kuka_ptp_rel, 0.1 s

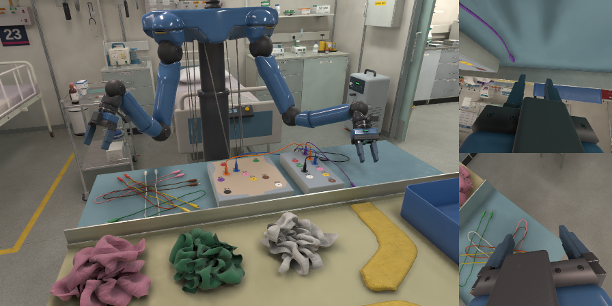R joints 42 15 131 0 -110 0, 430 -531 187, 45 -40 -80, -67 -74 0, 94. L joints 39 25 88 37 -80 130, 625 493 85, 73 -16 -66, 24 97 3, 41. Torso joints 656. Base. Camera 1576 -230 630, -89 16 -42, 19 98 -3

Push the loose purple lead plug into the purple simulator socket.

R: PTP_REL {A1 -0.01, A2 -0.01, A3 0.06, A4 -0.01, A5 -0.03, A6 0.00}
L: PTP_REL {A1 0.01, A2 -0.47, A3 0.23, A4 0.00, A5 0.81, A6 0.49}
